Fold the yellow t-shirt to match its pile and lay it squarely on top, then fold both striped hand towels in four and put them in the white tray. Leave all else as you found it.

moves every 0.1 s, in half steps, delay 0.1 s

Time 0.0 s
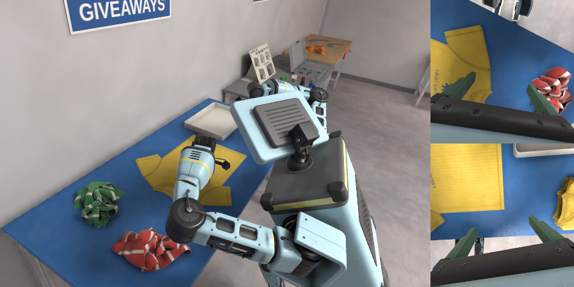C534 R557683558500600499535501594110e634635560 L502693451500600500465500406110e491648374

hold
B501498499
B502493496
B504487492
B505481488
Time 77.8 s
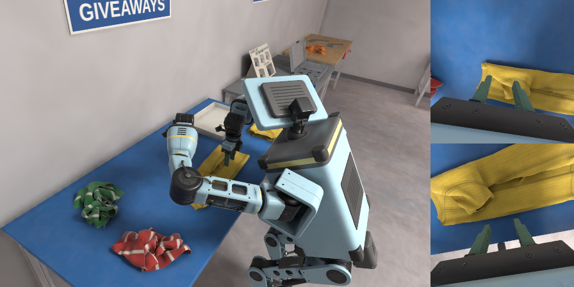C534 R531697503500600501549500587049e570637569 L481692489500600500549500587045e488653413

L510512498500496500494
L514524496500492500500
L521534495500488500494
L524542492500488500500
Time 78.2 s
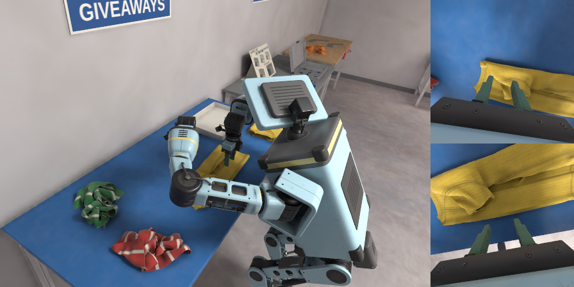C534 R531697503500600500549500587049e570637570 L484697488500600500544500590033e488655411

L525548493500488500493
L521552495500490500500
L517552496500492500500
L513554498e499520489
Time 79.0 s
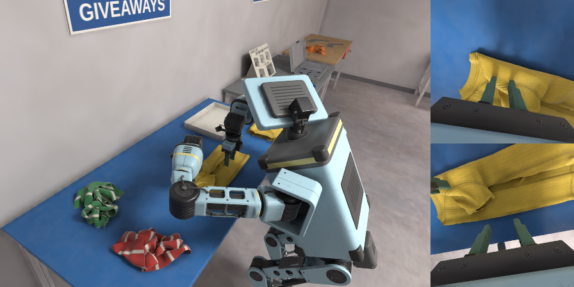C534 R531697503500600500549500587049e570637570 L490717486500600500537500593026e488664409

L503520500500500500497
L500508500500500500496
hold
L500500500500500500503
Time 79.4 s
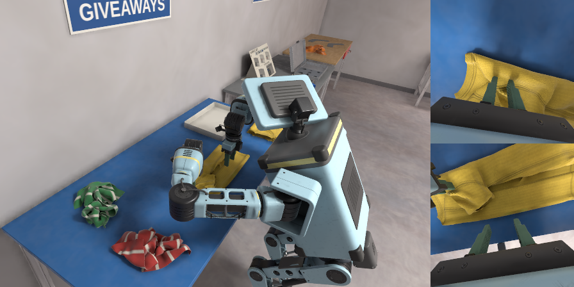C534 R531697503500600500549500587049e570637570 L490721486500600500537500593022e488667409

L500500500
hold
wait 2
L494500500
L489500501
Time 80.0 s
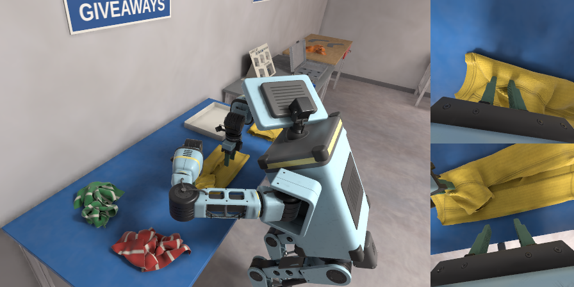C534 R531697503500600500549500587049e570637570 L490721486500600500537500593025e488667409

L482500502
L479500503
L476500503
L476502503
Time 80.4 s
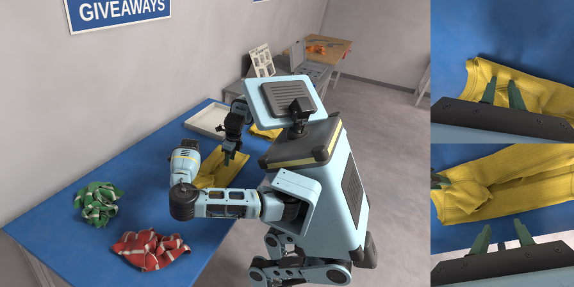C534 R531697503500600500549500587049e570637570 L486721487500600500537500593025e488667409

L476502503
L476500503
L475500504
L476500503
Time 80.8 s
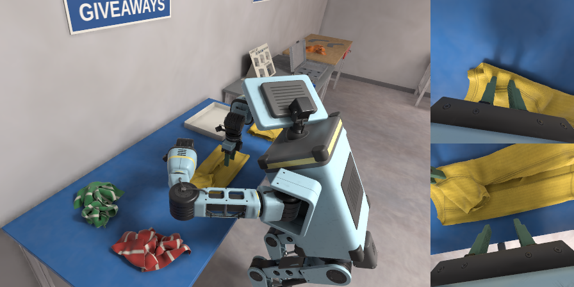C534 R531697503500600500549500587049e570637570 L481721488500600500537500593025e488667410

L482500502
L486500501
hold
hold
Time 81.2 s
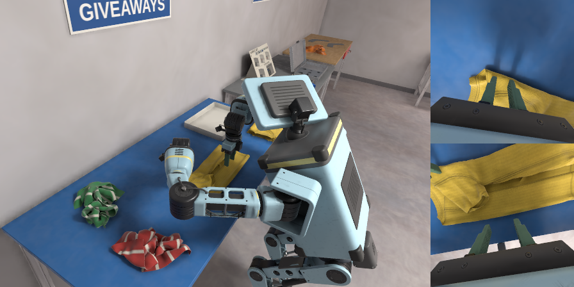C534 R531697503500600500549500587049e570637570 L477721488500600500537500593025e488667411

hold
L500492500499502499500
L500480500498504496507e499484507
L500468497497510492500
L500462492495514488510
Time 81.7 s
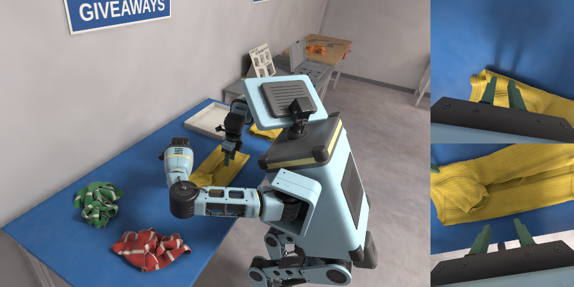C534 R531697503500600500549500587049e570637570 L477718488502600499539500592032e487665412

L501468490497516489500
L501478490497516492500
L501488493
hold
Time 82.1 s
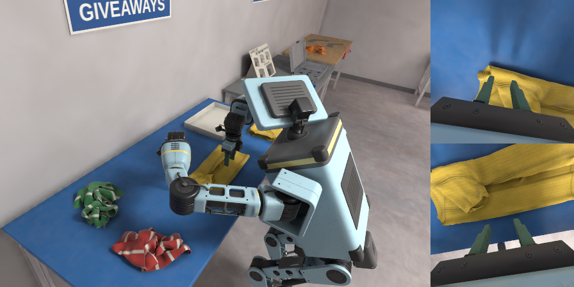C534 R531697503500600500549500587049e570637570 L477712486509600496549500587036e487663412

hold
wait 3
L501500501 B500502500
L505500507 B500504500
L506502511 B500506500
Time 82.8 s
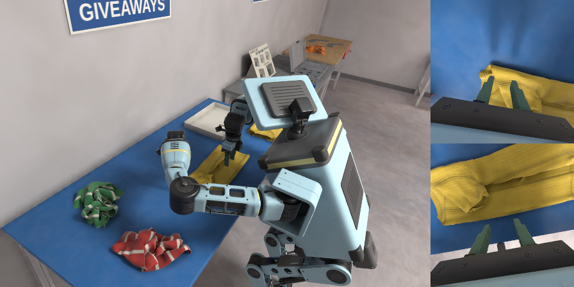C534 R531697503500600500549500587049e570637569 L477712486509599495550500587036e487663412

L506502514 B500508500
L508500518 B500510500
L511500521 B500512500
L514500523 B500513501
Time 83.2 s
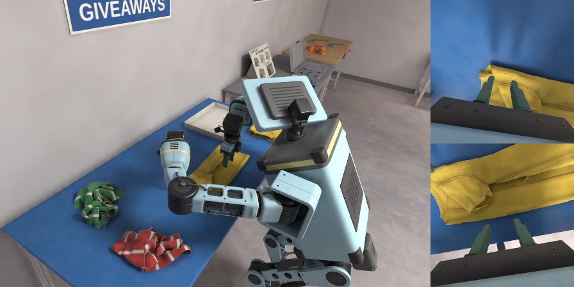C534 R529697501500600500549500587049e569637567 L477712486509599495549500587036e486663412

L514500526 B500514501
L516500527 B500515500
L516500527e503492524 B500516500
L514500526 B500516500
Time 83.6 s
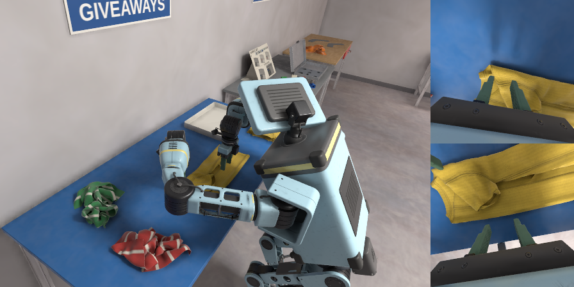C534 R526697495500600500549500587049e565637561 L478712486509599495549500587036e483663412

L514500526 B500515500
L514502526 B500514500
L513498525 B500513501
L511498521 B500512501
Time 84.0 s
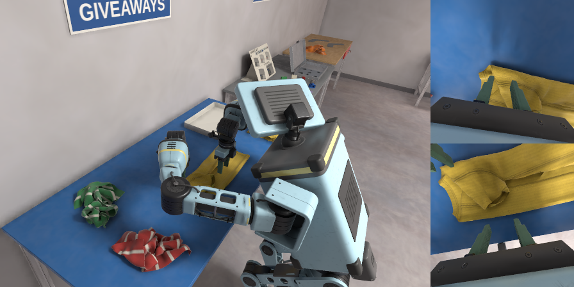C534 R523697489500600501549500587049e562637556 L477712486509599495549500587036e480662411

L509500516 B500510500
L508500515 B500508500
L506500511 B500506500
L505500507 B500504500
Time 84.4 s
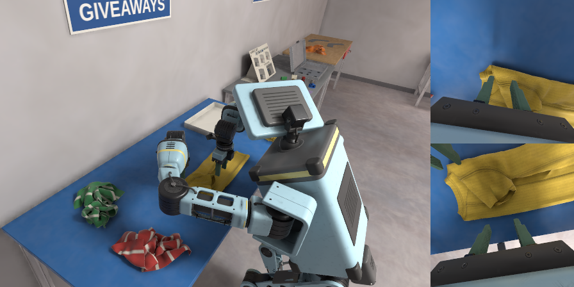C534 R521697485500600501549500587049e559637551 L477712486509599495549500587036e479662411

hold
hold
hold
R497500495
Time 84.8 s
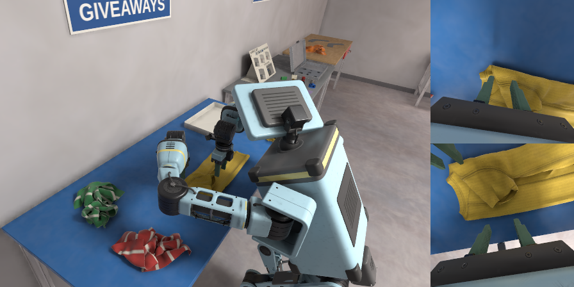C534 R520697484500600500549500587049e559637551 L477712485509599495549500587036e479662411

R492502488501500501497
R485506478502500504500
R477510469503500505500 L500502500
R471518461503500508500
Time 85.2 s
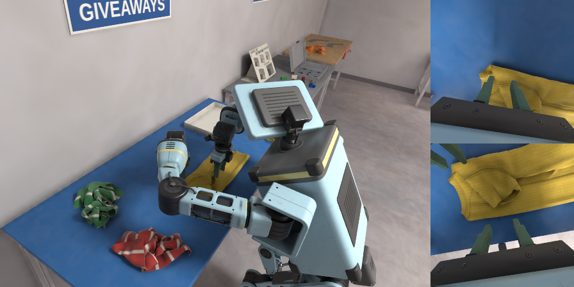C534 R519697482499600501549500587046e558637548 L477712486509599495549500587036e479662411

R466524454503500508494 L503504500
R468528455502502507500 L503506500
R469532459503502505496 L500508500
R474536466503500505500e479508460 L500508500
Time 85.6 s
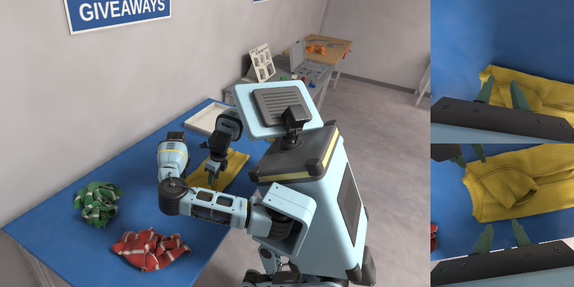C534 R512702473494600504550500587040e551639539 L478713486509599495549500587036e479663411

R476538470 L500510500
R480542477500500503500 L500512500
R485546481 L500516500
R488544487 L500516500
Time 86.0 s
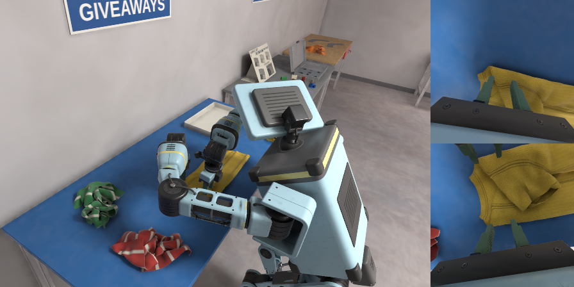C534 R507710467491599505550500587036e547642531 L478715485509599495549500587036e479664411

R492538491 L500514500
R496526496 L500510500
R497516497 L501506501
hold
